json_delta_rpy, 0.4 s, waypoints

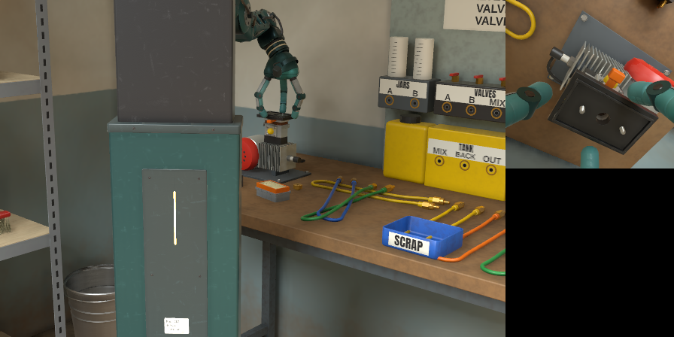R 540 -197 182, 1 0 -100, 61 79 1, 77, tips 0 -46 153, 40 23 153, -41 23 152. Base. Camera -1410 -169 505, 97 2 -24, 3 -100 1

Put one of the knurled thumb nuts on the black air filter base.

{"arm": {"position": {"x": -0.8, "y": 0.4, "z": 14.3}, "thumb": {"thumb_x": 0.0, "thumb_y": 0.0, "thumb_z": 0.4}, "index": {"index_x": 0.5, "index_y": 1.0, "index_z": -0.1}, "middle": {"middle_x": 0.0, "middle_y": -0.2, "middle_z": 0.0}}, "base": {"forward": -0.1, "left": 0.0, "turn_left": 0.0}}
